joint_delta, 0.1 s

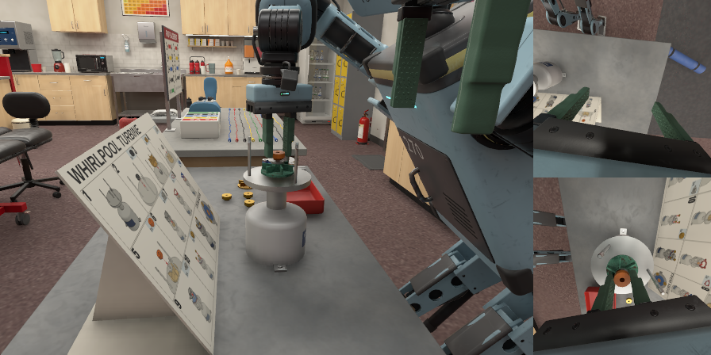R joints 156 3 -108 98 125 -72 150, 408 54 215, 0 0 -100, 92 40 0, 27. L joints 60 121 1 122 131 -100 28, 294 418 348, 0 0 -100, 0 100 0, 110. Torso joints 347. Base. Camera 408 682 375, 3 -95 -32, -100 -4 1

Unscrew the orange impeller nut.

R465512540498461463264486 L500501503498502499499500 T498
